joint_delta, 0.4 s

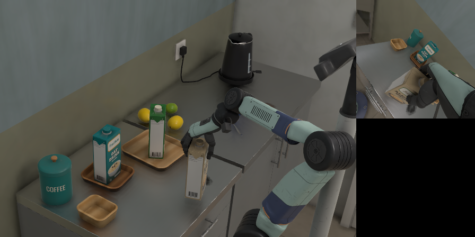R joints 29 -22 -40 116 17 60 -60, 164 -288 201, 0 0 -100, 96 -28 0, 52, tips 16 13 125, 20 80 125, 4 80 125, -13 79 122, -27 78 109. Camera 416 1130 1206, -11 -85 -52, -99 9 5

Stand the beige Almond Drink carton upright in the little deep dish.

R486507513457503541510485t499529494i500484498m500491498r500496500l500499500
